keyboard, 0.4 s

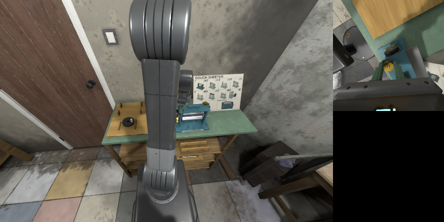R 97 498 520, 0 100 0, 28 0 96, 28. Base. Head -5 44. Camera 684, 0 70 71, 100 0 0

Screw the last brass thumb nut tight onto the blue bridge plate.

> e5 x28
